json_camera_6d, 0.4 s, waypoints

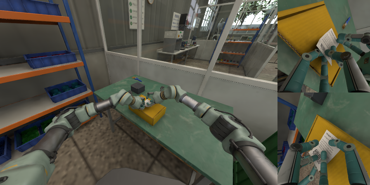R 82 65 740, -54 29 79, 48 88 1, 32, tips 0 -24 146, 21 12 147, -21 12 146. L 31 98 710, 50 30 81, 48 -88 3, 0, tips 0 12 145, 6 0 146, -5 0 146. Base. Camera 561, 0 -84 -54
{"right": {"position": [0.082, 0.065, 0.740], "rotation": [0.693, -0.389, 0.607, 0.484, 0.875, 0.010], "gripper": 0.032, "thumb": [0.000, -0.024, 0.146], "index": [0.021, 0.012, 0.147], "middle": [-0.021, 0.012, 0.146]}, "left": {"position": [0.031, 0.098, 0.710], "rotation": [-0.720, -0.373, 0.586, 0.477, -0.878, 0.027], "gripper": 0.000, "thumb": [0.000, 0.012, 0.145], "index": [0.006, 0.000, 0.146], "middle": [-0.005, 0.000, 0.146]}, "base": [0.000, 0.000, 0.000]}

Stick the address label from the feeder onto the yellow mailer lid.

{"right": {"position": [0.075, 0.076, 0.753], "rotation": [0.694, -0.390, 0.605, 0.482, 0.876, 0.012], "gripper": 0.033, "thumb": [0.000, -0.024, 0.146], "index": [0.021, 0.012, 0.146], "middle": [-0.021, 0.012, 0.146]}, "left": {"position": [0.031, 0.100, 0.710], "rotation": [-0.720, -0.377, 0.583, 0.483, -0.875, 0.031], "gripper": 0.006, "thumb": [0.000, 0.001, 0.139], "index": [-0.013, 0.008, 0.133], "middle": [0.015, 0.009, 0.132]}, "base": [0.000, 0.000, 0.000]}
